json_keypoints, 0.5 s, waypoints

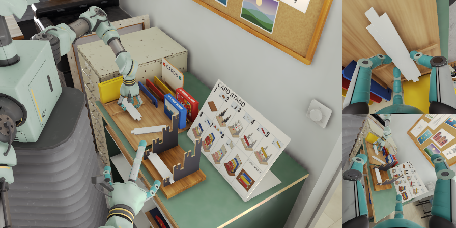R 423 -250 366, 8 99 -11, 97 -5 25, 142, tips 0 -82 147, 71 41 147, -71 41 147. L 302 415 44, -4 8 -100, -81 -59 -2, 39, tips 0 35 146, 18 -16 143, -17 -16 143. Base. Camera 527 -797 1017, -2 76 -64, 100 3 1
{"right": {"points": [413.5, -369.2, 379.1, 344.4, -246.6, 345.0, 501.0, -254.0, 386.3], "thumb": [0.0, -81.9, 146.7], "index": [70.7, 40.8, 146.7], "middle": [-70.7, 40.8, 146.7]}, "left": {"points": [306.4, 405.1, 163.4, 278.2, 397.7, 43.4, 325.8, 432.0, 44.4], "thumb": [0.0, 35.0, 146.4], "index": [17.8, -16.3, 143.1], "middle": [-16.7, -15.7, 143.1]}, "base": [0.0, 0.0, 0.000]}

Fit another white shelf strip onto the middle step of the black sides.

{"right": {"points": [413.3, -369.2, 379.3, 344.2, -246.6, 345.1, 500.7, -254.0, 386.6], "thumb": [0.0, -81.8, 146.7], "middle": [-70.7, 40.8, 146.8]}, "left": {"points": [306.6, 405.0, 174.7, 284.4, 401.9, 54.8, 319.7, 427.4, 55.5], "thumb": [0.0, 18.1, 141.2], "index": [13.3, -5.8, 140.1], "middle": [-14.8, -5.6, 140.1]}, "base": [0.1, 0.1, 0.000]}
